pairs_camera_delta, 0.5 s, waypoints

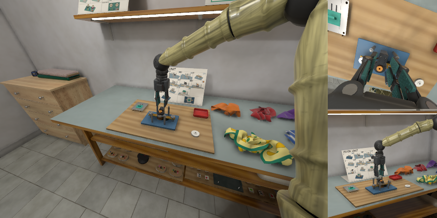R -12 -43 685, -1 84 54, 96 15 -23, 36. Base. Head -7 32. Camera 467, 0 -84 -54

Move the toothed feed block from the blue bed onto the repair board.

position x=+1 y=+29 z=+17 rotation rx=-0.3 ry=+0.2 rz=-0.2 | base forward=+0 left=+0 turn_left=+0.0
